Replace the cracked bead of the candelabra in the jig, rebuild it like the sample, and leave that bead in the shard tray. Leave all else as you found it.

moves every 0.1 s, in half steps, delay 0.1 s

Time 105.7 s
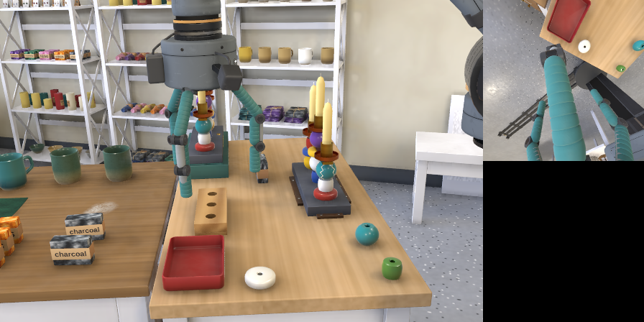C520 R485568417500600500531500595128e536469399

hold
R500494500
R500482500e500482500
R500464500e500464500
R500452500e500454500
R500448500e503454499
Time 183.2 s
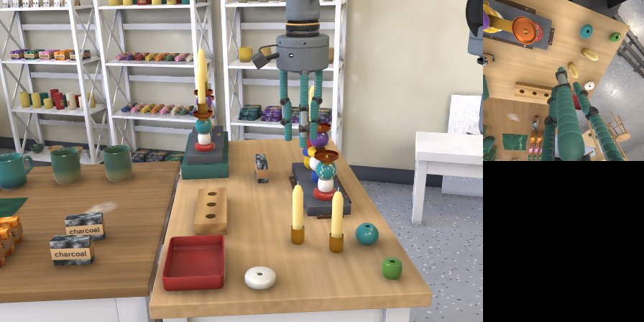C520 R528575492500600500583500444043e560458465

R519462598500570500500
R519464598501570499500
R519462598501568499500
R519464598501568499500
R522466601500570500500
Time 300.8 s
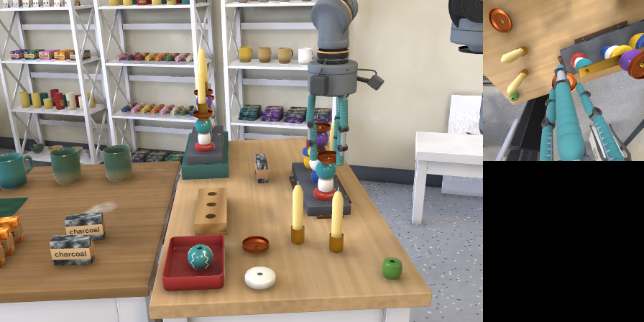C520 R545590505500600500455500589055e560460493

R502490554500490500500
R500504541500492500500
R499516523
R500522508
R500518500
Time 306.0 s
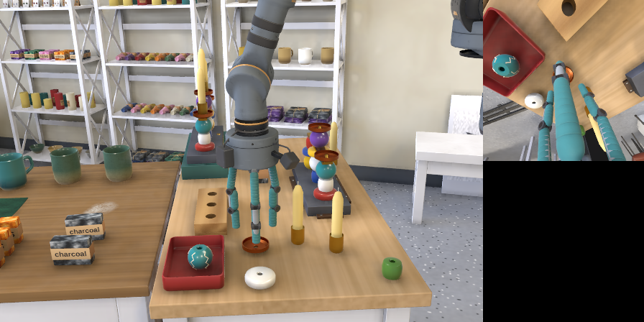C520 R503617471500600500497500600071e529491465

R500534500
R500526500
R500518500
hold
R499502501
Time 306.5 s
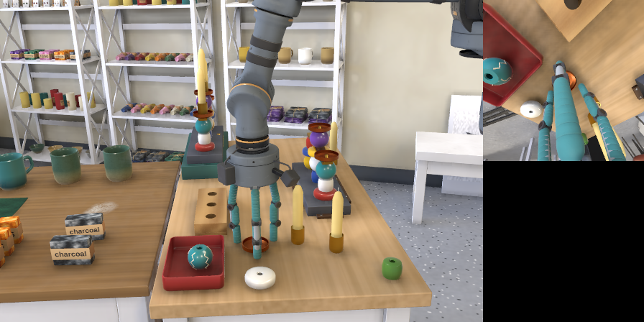C520 R503626471500600500497500600071e527498465

R501500501501500501482
hold
hold
hold
hold
hold
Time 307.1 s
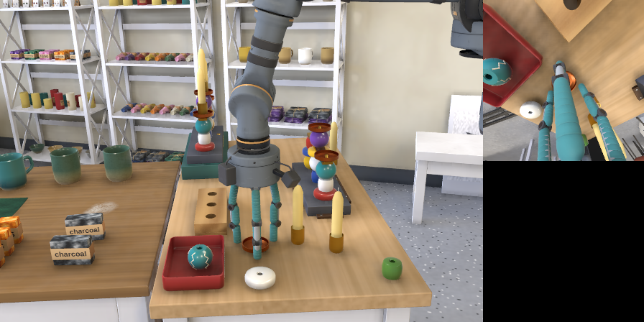C520 R503626471500600500497500600071e527498465

hold
hold
hold
hold
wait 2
R500486500
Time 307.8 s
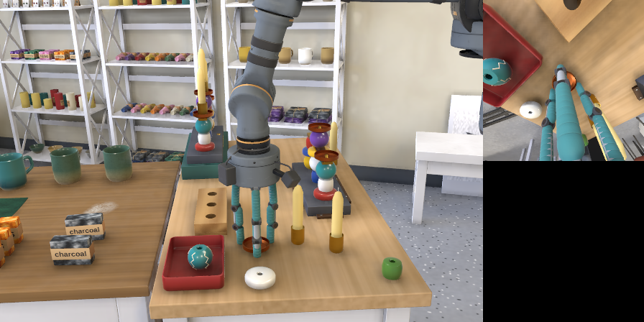C520 R503626471500600500497500600055e527498465

R499468501
R500440508499498499500
R502416520499494499500
R505408543500490500500
R508414564500488500500
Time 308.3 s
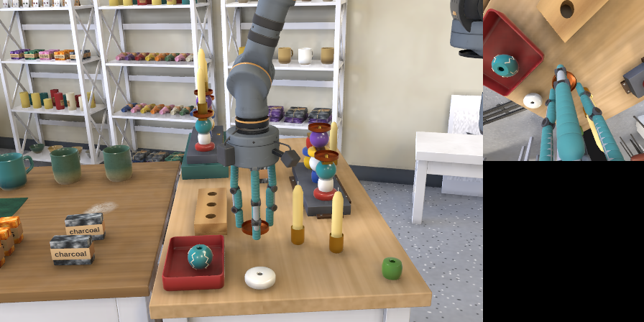C520 R503614473500600500494500600055e530488466

R515428582499488499500
R519438592499486499500
R523448600500486500500
R527454601501486499500
R531458603501486499500
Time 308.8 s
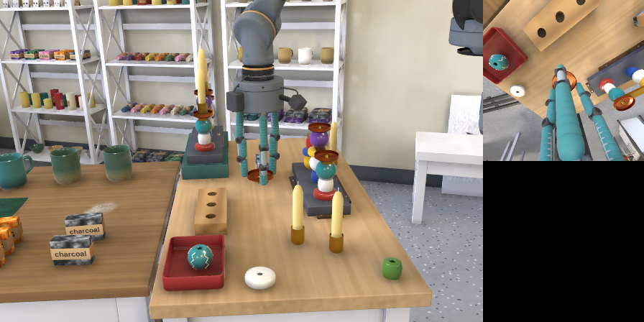C520 R506596492499600500484500599055e541474481

R534462600500486500500
R537464603500486500500
R541468601500486500500
R543470600500486500500e538498552
R547472599500486500500
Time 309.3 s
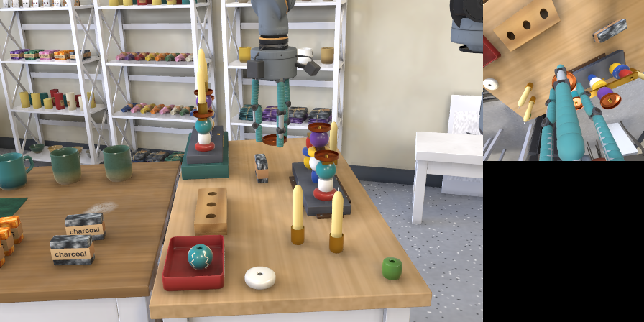C520 R517585522499600500469500595055e553470497

R550476596501486499500
R556480599501488499500
R558488599500486500500
R560494595500486500500
R560508583500486500500
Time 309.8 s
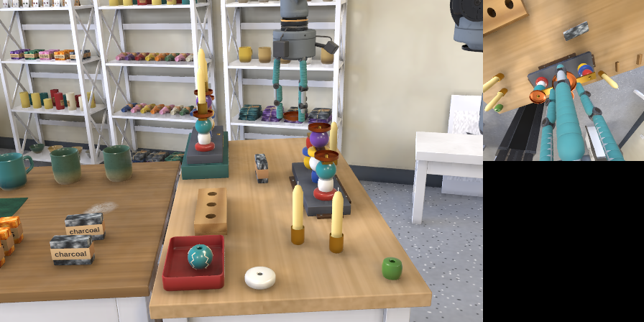C520 R531579548500600500457500590055e564472512

R556522574501486501500
R543540551503490500500
R526550530501494499500
R508544512501496499500
R500530503
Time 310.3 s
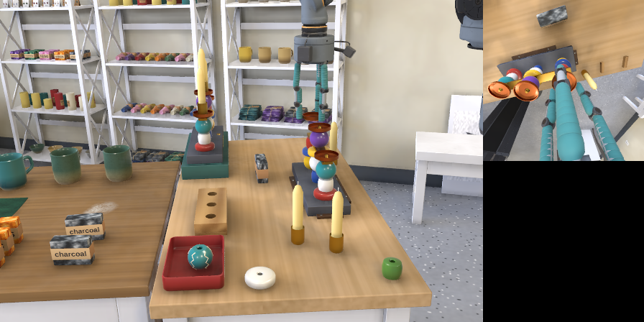C520 R544587565500600499448501585055e572479525

R499518499
R500512500
R500506500
hold
hold
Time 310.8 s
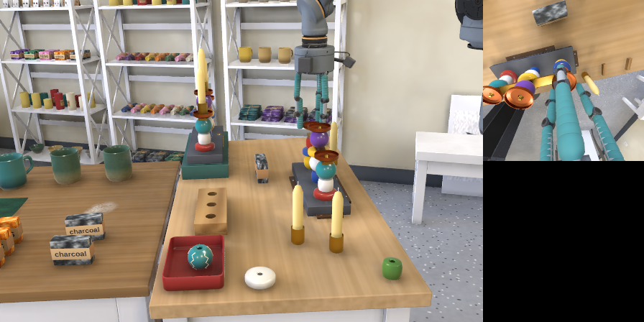C520 R544592565500600500447500585055e571482526

hold
hold
R500504500
R500508500
R500510500
R500512500
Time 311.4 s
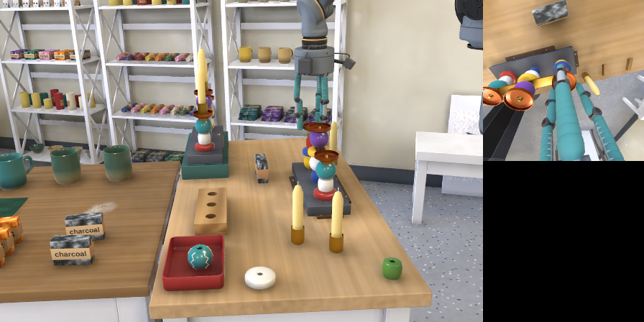C520 R544593565500600500447500585055e571483526

R500516500
R500518500
hold
R500504500
hold
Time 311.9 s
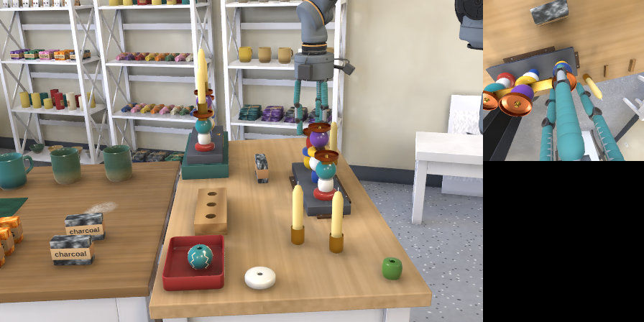C520 R544596565500600500447500585055e570485527

hold
R500502500500500500513
hold
R500500500
hold
hold
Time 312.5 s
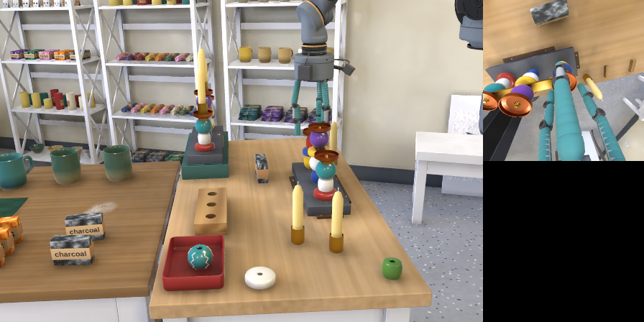C520 R544596565500600500447500585068e570485527

hold
R500484500
R501468501
R510466513
R523474527499498501475
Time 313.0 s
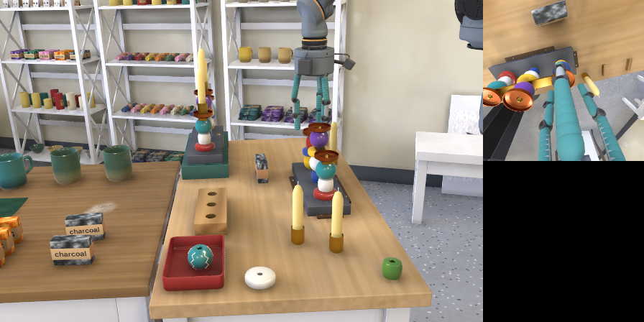C520 R544592565500600500447500585068e571483526

R541480549499496501500
R552484564500496500500
R554490565500496500500
R547494558500496500500
R538500546500496500500
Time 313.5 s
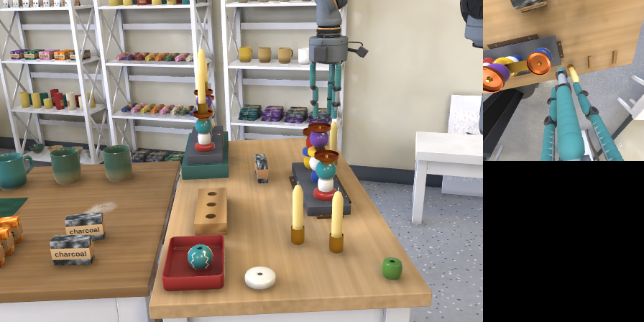C520 R555588578500600500445500583044e579484533

R529504536
R519510523500496500500
R510512513
R503508506
hold
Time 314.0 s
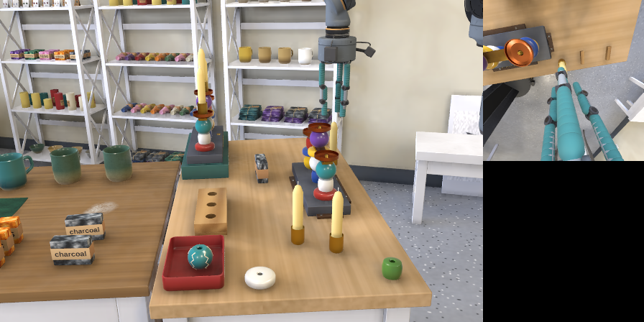C520 R562589587500600499442501582043e585490539

hold
hold
R501536504
R503572506
R503590506
R501588504503500500500
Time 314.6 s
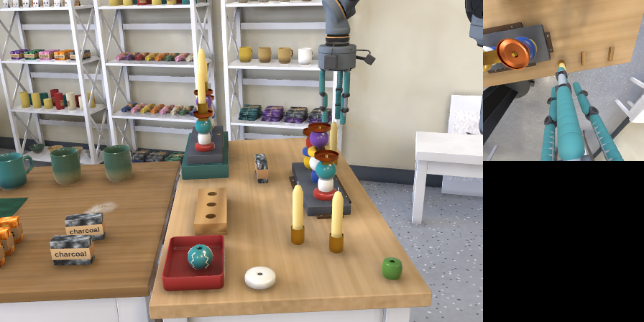C520 R562597587500600499442501582043e584495540

R500582500
R499574499
R499562501
R500552503
R500536503
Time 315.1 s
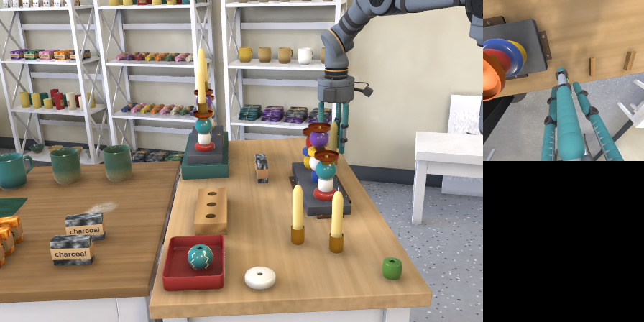C520 R562616587500600500442500582043e584512542

R500524500
R499512501
hold
hold
R500498500500500500479
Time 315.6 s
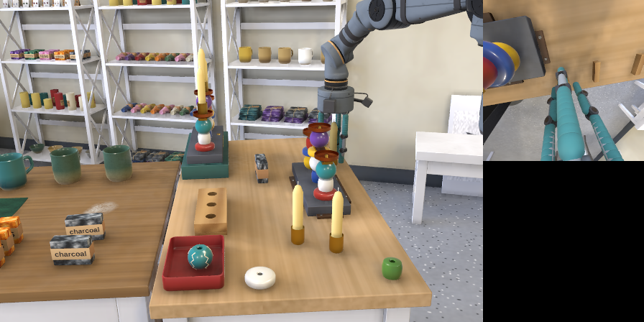C520 R562624587500600500442500582043e584518542

hold
hold
hold
hold
hold
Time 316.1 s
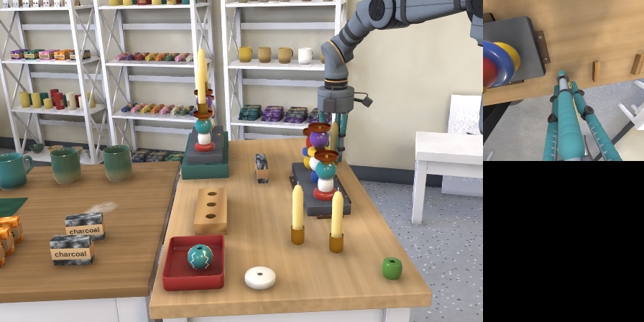C520 R562623587500600500442500582026e584518542

hold
R500500500500500500495
hold
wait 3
R500486500
R500470500500498500500
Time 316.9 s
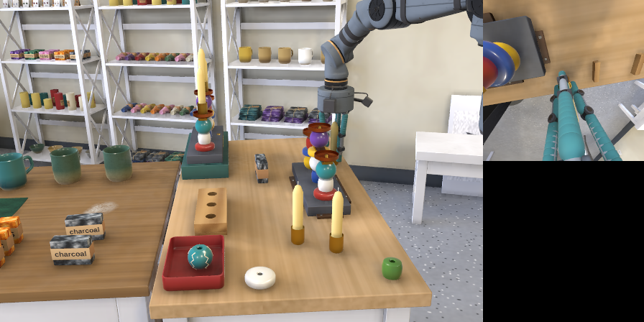C520 R562623587500600500442500582026e584518542

R502442496500492500500
R503418489500484500500
R505404479500472500500
R505404465499464499500
R498410449497462500500
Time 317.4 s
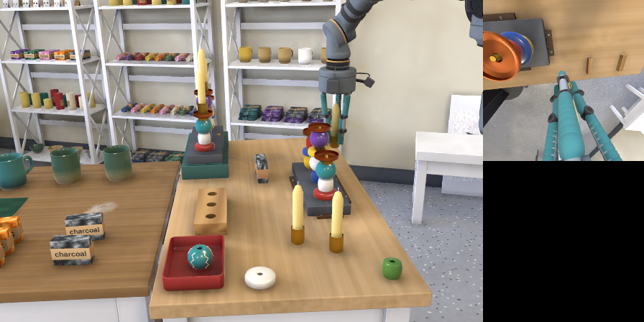C520 R563607585499600501433499574026e584499541

R487418435497462500500
R469430430499460499500
R454444434497460497500
R439462448497460497500
R434476466499462499500
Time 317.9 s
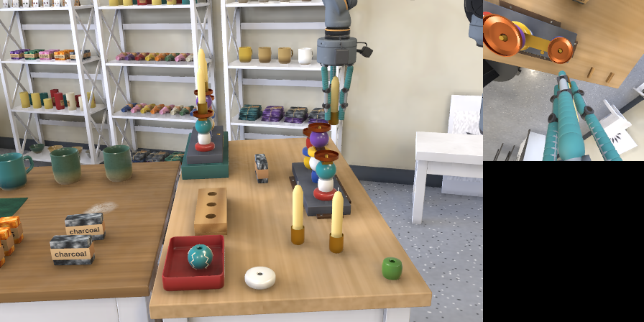C520 R557587570499600501411499546026e581476530

R442494483500470500500
R455508493499478501500
R475518499
R491520503
R501518501501500501500
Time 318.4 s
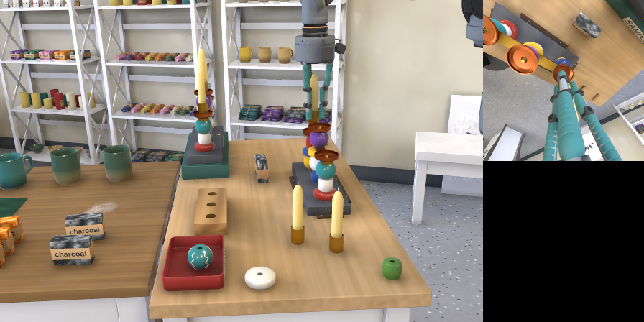C520 R544586565500600500403500523026e574479526

R503512500
R501506499
hold
hold
hold
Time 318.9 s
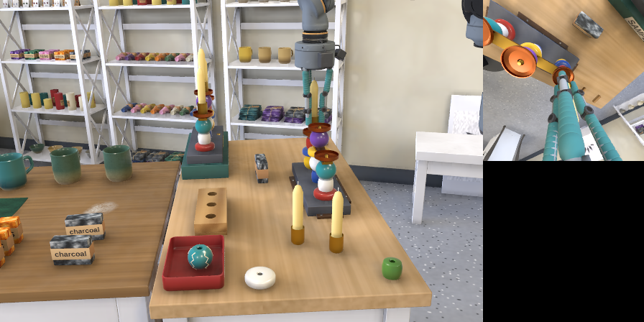C520 R544589565500600500403500523026e573480527

R499502501
R499506501
R500510500
R500512500
hold
hold
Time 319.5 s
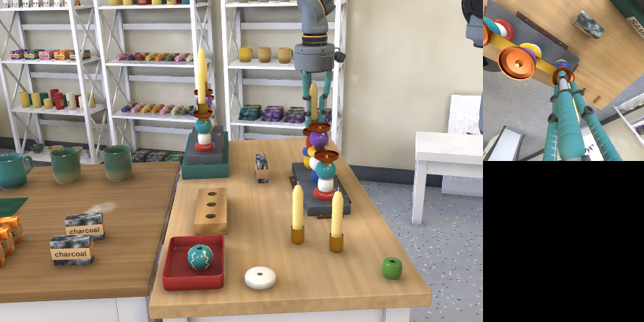C520 R544591565500600500403500523026e573481527

R500504500500512500500
R500502500500528500500
R500502500500560500500
R500504500500590500500
R500504500499604499500
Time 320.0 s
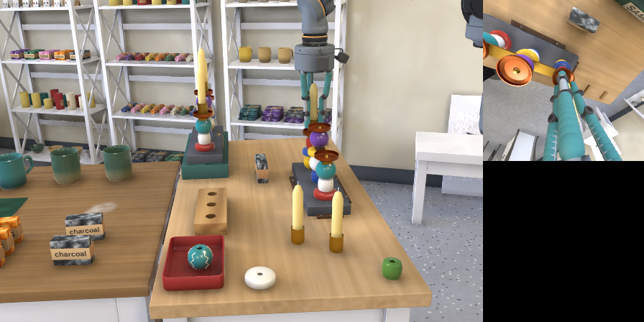C520 R544591565500600500407500537026e573481527

R500504500499606499500e487506493
R500504500500608500500
R500504500500608500500
R500504500500606500500
R500504500499608499500
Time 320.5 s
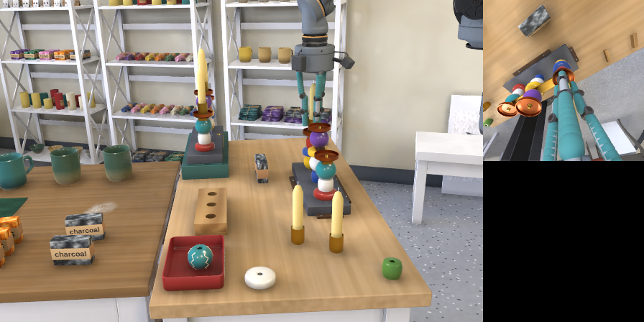C520 R544591565500600500486500599026e570482525

R500504500499608499500
R500502500500608500500
R500502500500606500500
R500502500500608500500
R500502500500608500500
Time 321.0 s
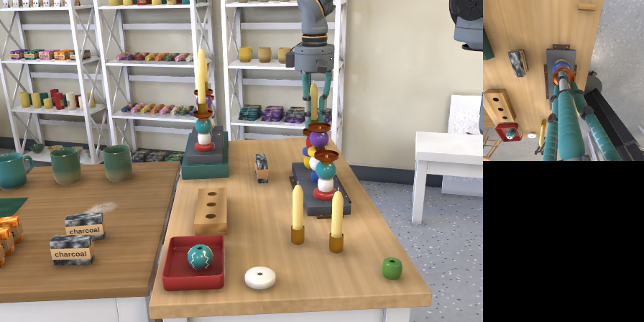C520 R544591565500600500575500566026e569483524

R500502500500608500500
R500502500500606500500
R500502500500606500500
R500502500500606500500
R500502500500606500500e495516489
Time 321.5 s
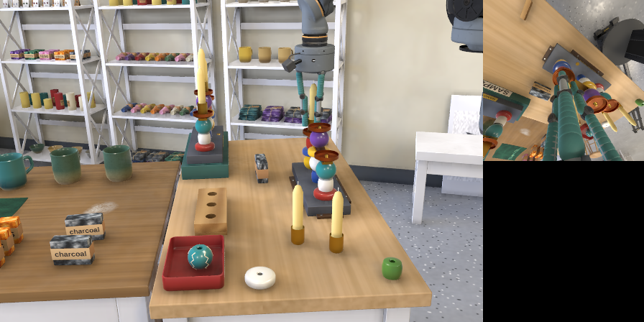C520 R544591565500600500598500483026e568484522

R500500500499608499500
R500500500500606500500
R500498500500606500500
R500498500500608500500
R500496500500608500500
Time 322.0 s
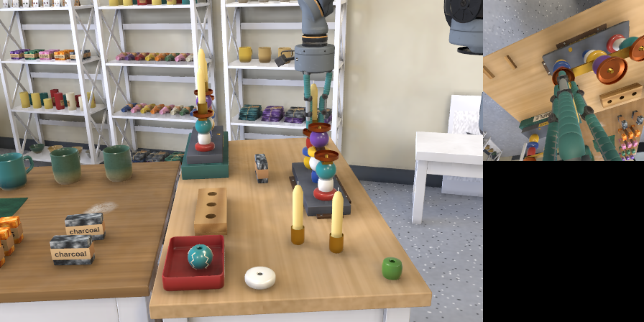C520 R544591565500600500540500408026e568487519

R500496500500606500500
R500494500500606500500
R500494500499600499500
R500494500500562500500
R500494500500522500500
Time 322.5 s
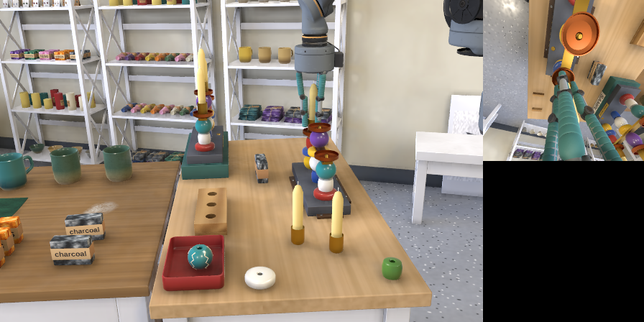C520 R544591565500600500438500421026e567490517

hold
hold
R500496500500482500510
R500496500500460500500
R500498500500428500500
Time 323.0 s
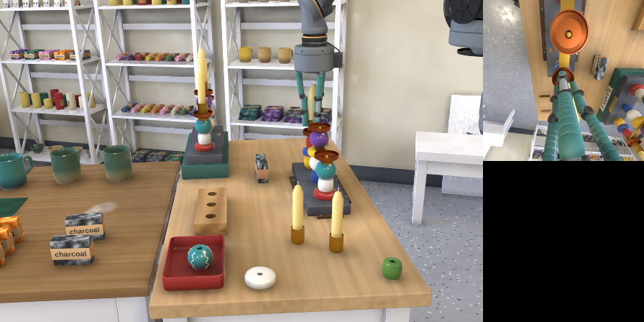C520 R544591565500600500434500424028e567490517

R501502499500402500500
R501504499499392501500
R500502500499390501500
R500500500500388500500
R500500500500388500500
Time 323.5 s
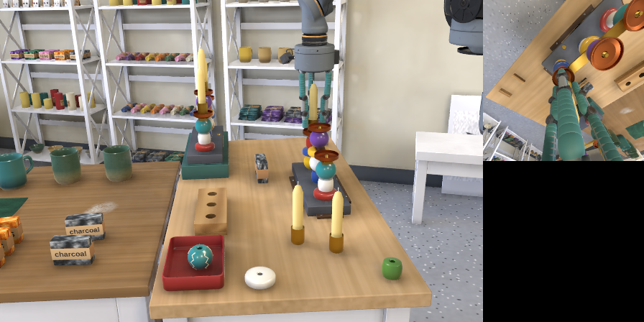C520 R544591565500600500514500401036e568487520

R500500500500390500500
R500500500499390501500
R501502499499390501500
R503502500499388501500
R500500500501388501500e501496501
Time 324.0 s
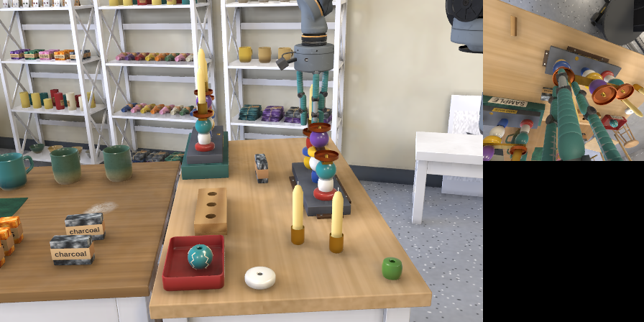C520 R544591565500600500592500461036e568485522

R500500500501388501500
R499500499500390500500
R500500500500390500500
R501502501500390500500
R500500500499388501500
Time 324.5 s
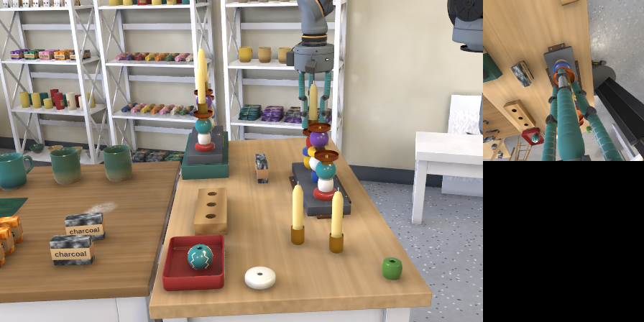C520 R544591565500600501581500559036e569483523

R500500500499388501500
R500500500500388500500
R500500500500390500500
R500500500500390500500
R500500500500390500500
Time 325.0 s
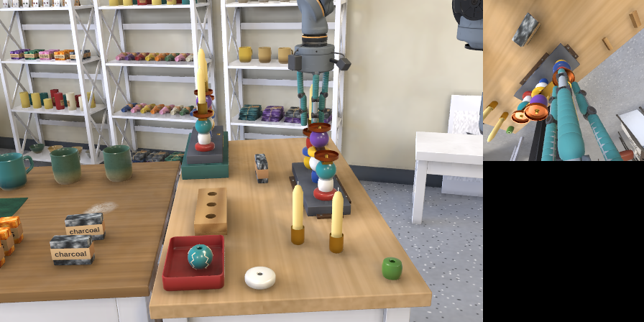C520 R544591565500600500491500600036e570482525

R500500500500388500500
R500500500500388500500
R500502500500394500486
R500502500499416501500
R500500500499452501500
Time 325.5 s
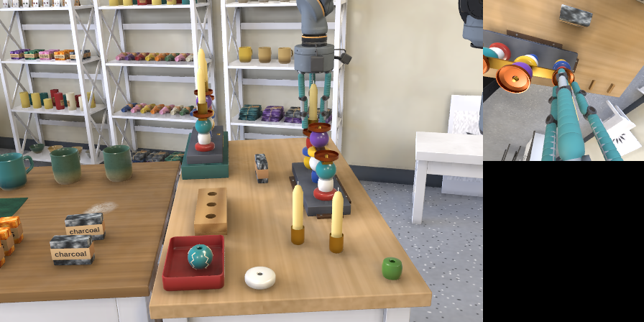C520 R544591565500600500410500544036e572482527

R500500500500518500500
R500500500501576499500
R500500500500604500500
R500500500500610500500
R500500500500610500500
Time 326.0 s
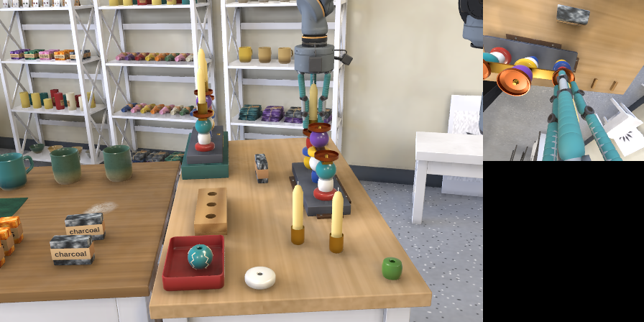C520 R544591565500600500425500566027e572482527

R500500500500608500493
R500500500499610499500
R500500500499610499500
R500500500500610500500
R500500500500610500500e492506488
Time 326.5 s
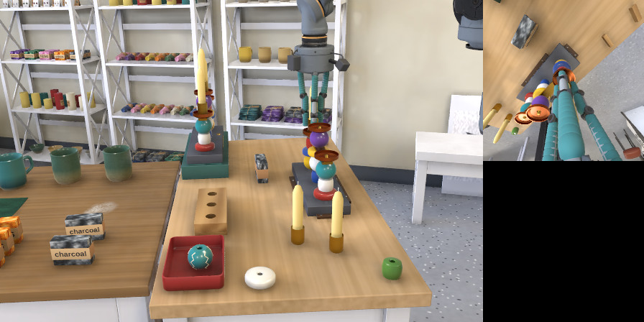C520 R544591565500600500506500600026e570482525

R500500500500610500500
R500500500500610500500
R500500500500610500500
R500500500500608500500
R500500500500608500500
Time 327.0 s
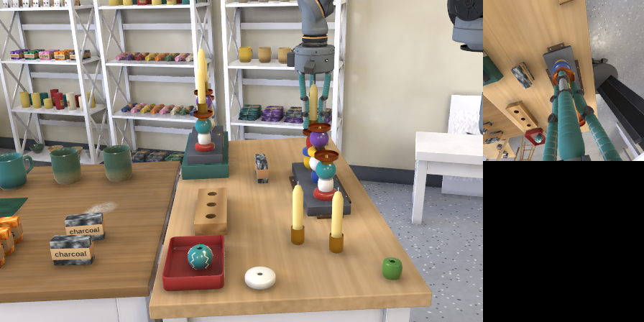C520 R544591565500600500593500538026e569484523

R500500500499610499500
R500500500499610499500
R500500500500610500500
R500500500500610500500
R500500500500610500500
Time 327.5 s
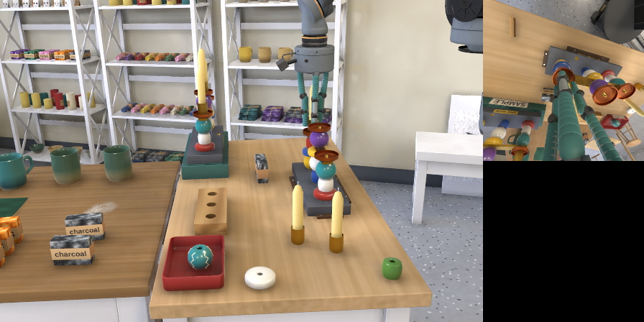C520 R544591565500600500581500442026e568486521

R500500500500608500500
R500500500500608500500
R500500500499610499500e497518489
R500500500499610499500
R500498500500610500500
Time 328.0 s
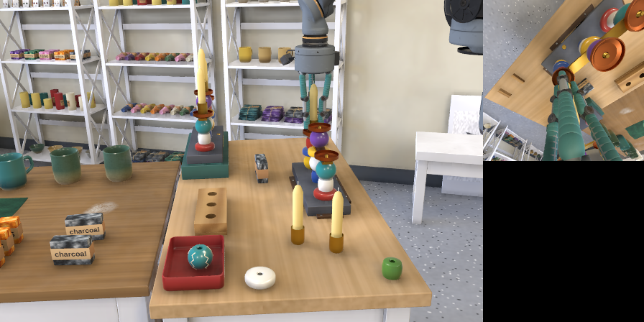C520 R544591565500600500493500400026e567489519

R500498500500602500500
R500498500499564499500
R500498500500524500500
hold
hold
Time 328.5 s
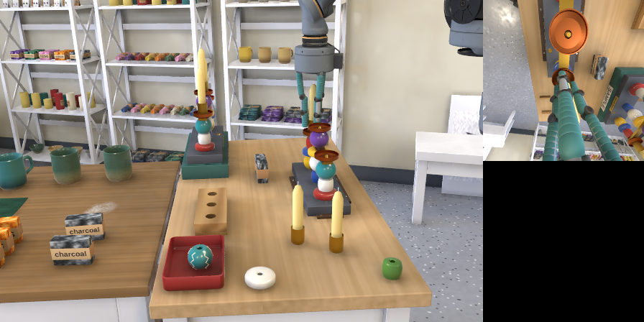C520 R544592565500600500431500428026e567491517

hold
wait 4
R500498500500482500510
R500498500500458500509
R500498500500428500500
R500500500500404500500
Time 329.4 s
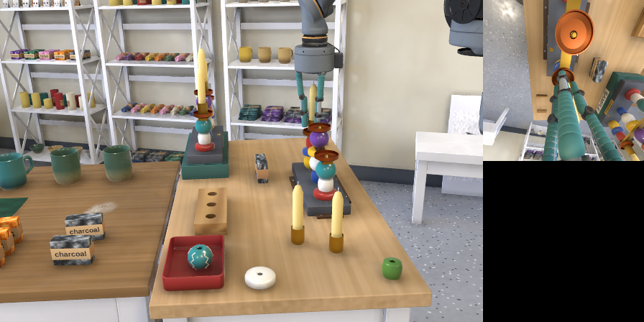C520 R544591565500600500442500419031e567490518

R500500500500392500500
R500500500500388500500
R501500499500388500500
R500500500499388501500
R499500499499390501500
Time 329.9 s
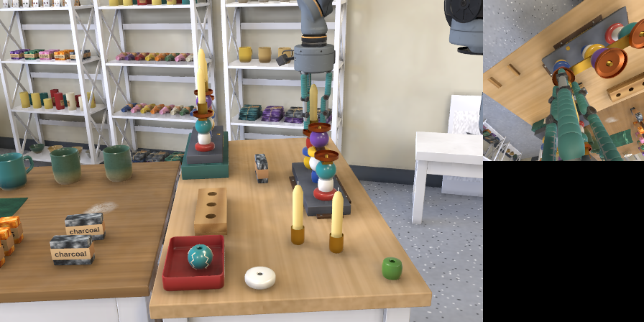C520 R544591565500600500534500406036e567487520

R500500500500390503500
R500500500501390501500
R500500500500390500500
R500500500500388500500
R501500501500390500500
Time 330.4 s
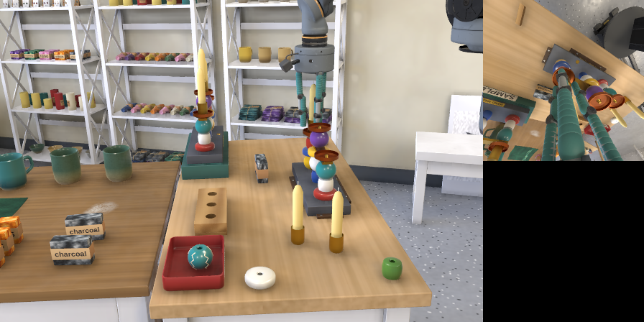C520 R544591565500600500598500481036e568485522

R500500500500390500500
R500500497499390501500
R500500500499388501500
R501500501500388500500
R500500500500390500500
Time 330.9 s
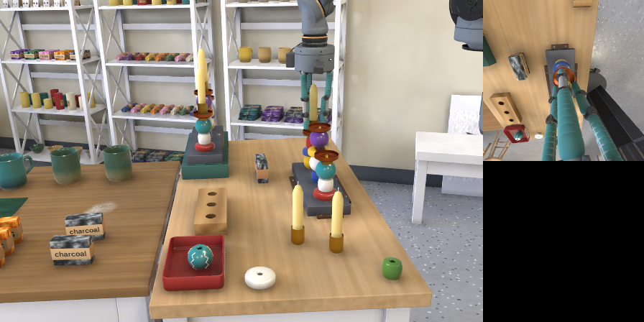C520 R544591565500600500567500574036e570483524

R500500500500390500500
R500500500500388500500
R500500500500388500500
R500500500499390501500
R500500500499390501500
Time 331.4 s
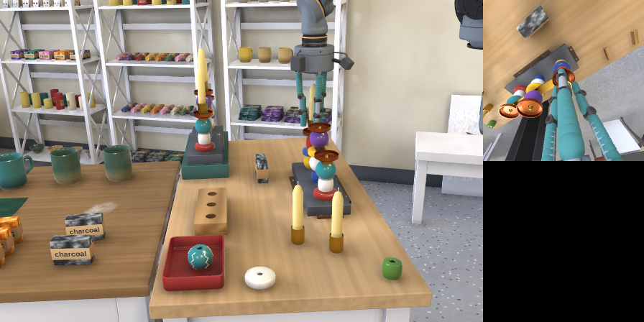C520 R544591565500600501470500596036e571482526

R500500500500390500500
R500500500500394500487
R500500500500416500500
R500500500500452500500
R500500500500516500500
